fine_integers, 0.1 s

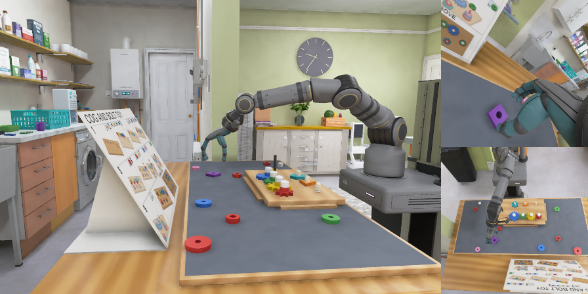R 675 -25 80, 0 0 -100, 89 -45 0, 56, tips 13 5 104, 18 74 106, 3 73 105. Base. Camera 753 986 265, -10 -98 -14, -100 10 1
67466,-2539,8032,26755,16462,67,5631,1282,471,10445,1810,7391,10555,319,7334,10522,0,0,0

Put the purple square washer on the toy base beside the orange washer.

67686,-3168,6786,28080,14064,59,5659,1289,420,10441,1804,7396,10546,324,7286,10524,3,-3,0
